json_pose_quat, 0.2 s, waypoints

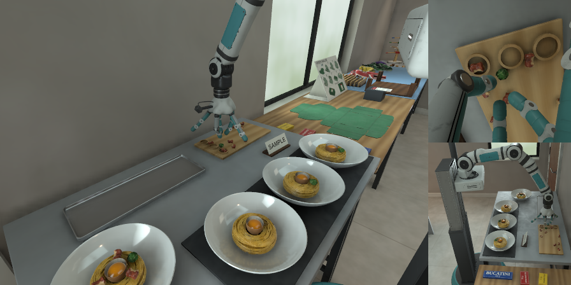R 639 -131 72, 0 0 -100, 17 -99 0, 23, tips 0 -20 147, 111 -36 131, 11 16 147, -11 16 147, -107 -35 134. Base. Camera 201 557 456, 51 -73 -46, -83 -56 -3
{"arm": {"position": [0.639, -0.131, 0.072], "rotation": [0.001, -0.996, -0.085, 0.000], "gripper": 0.023, "thumb": [0.000, -0.020, 0.147], "index": [0.111, -0.036, 0.131], "middle": [0.011, 0.016, 0.147], "ring": [-0.011, 0.016, 0.147], "little": [-0.107, -0.035, 0.134]}, "base": [0.000, 0.000, 0.000]}

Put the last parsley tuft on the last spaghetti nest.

{"arm": {"position": [0.642, -0.132, 0.046], "index": [0.113, -0.037, 0.129], "little": [-0.110, -0.036, 0.132]}}
